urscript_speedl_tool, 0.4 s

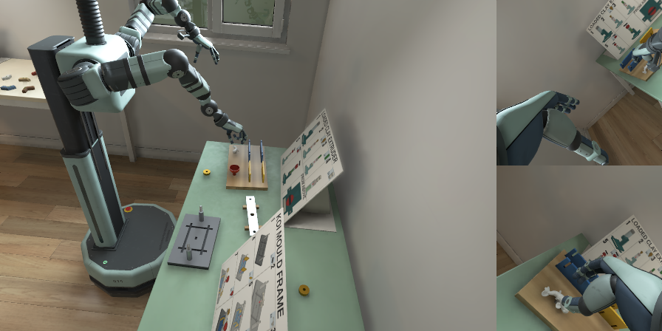R -9 721 1138, 13 99 0, 99 -13 -2, 32, tips 13 17 104, 20 61 106, 5 62 105, -9 34 55. L -172 464 1408, 0 100 0, -100 0 0, 81, tips 13 10 103, 18 -89 104, 3 -89 105, -11 -90 102. Base. Camera 792, 3 60 80, 100 -6 0

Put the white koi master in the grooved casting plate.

speedl(in_tool([0.010, -0.001, 0.006, -0.01, 0.00, 0.00]), a=5) # right
rq_move(154) # right
set_thumb([0.000, 0.000, 0.000]) # right
set_index([0.000, 0.000, 0.000]) # right
set_middle([0.000, 0.000, 0.000]) # right
set_ring([0.000, 0.000, 0.000]) # right
speedl(in_tool([0.001, 0.000, -0.001, 0.00, 0.00, 0.00]), a=5) # left
rq_move(0) # left
set_thumb([0.000, 0.000, 0.000]) # left
set_index([0.000, 0.000, 0.000]) # left
set_middle([0.000, 0.000, 0.000]) # left
set_ring([0.000, 0.000, 0.000]) # left
set_base([0.000, 0.000, 0.000])
